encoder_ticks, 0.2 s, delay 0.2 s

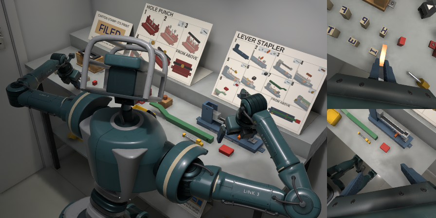R joints 100 76 -60 134 -64 91 11, 318 -221 186, 26 33 -91, 80 -59 1, 105. L joints 90 112 -91 90 -86 62 -9, 316 678 23, 45 11 -89, 24 -97 0, 12. Torso joints 256. Base. Camera -554 -658 966, 61 54 -58, 66 -75 1
3187,2912,1361,3569,1314,3086,2168,105,3070,3322,1018,3074,1070,2756,1943,12,256,0,0,2048

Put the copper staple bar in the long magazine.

3187,2914,1361,3570,1314,3086,2167,105,3067,3322,1050,3076,1068,2786,1948,0,256,0,0,2048
